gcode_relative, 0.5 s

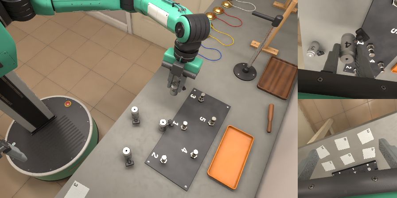R 553 -70 239, 0 0 -100, 0 100 0, 110. L 636 441 128, 6 -25 -97, 96 27 -1, 27. Camera 845 105 694, -36 36 -86, 72 70 -1

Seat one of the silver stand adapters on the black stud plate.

T1 G91 G1 X-1.4 Y-4.7 Z0.3
T2 G91 G1 X65.3 Y-34.2 Z-1.2 A0.2 B-0.2 C43.3 S0.2
